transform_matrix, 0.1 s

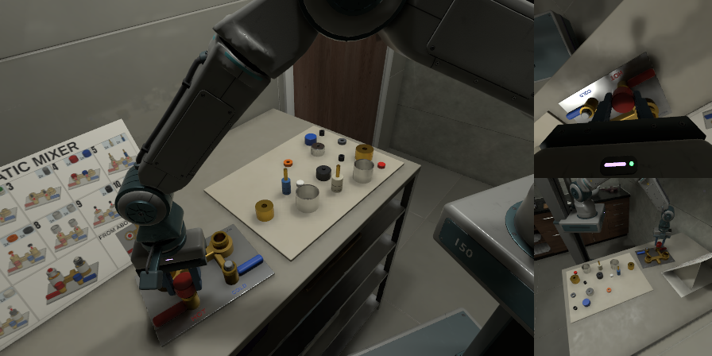R 619 -227 74, 1 0 -100, 99 -16 1, 38. Base. Camera 542 142 571, -21 -76 -62, -94 32 -8
matrix: 0.163 0.987 0.011 0.619 0.987 -0.163 0.004 -0.227 0.006 0.011 -1.000 0.074; gripper: 0.038
base: 0.000 0.000 0.000

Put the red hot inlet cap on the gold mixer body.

matrix: 0.163 0.987 0.012 0.619 0.987 -0.163 0.004 -0.227 0.006 0.012 -1.000 0.068; gripper: 0.028
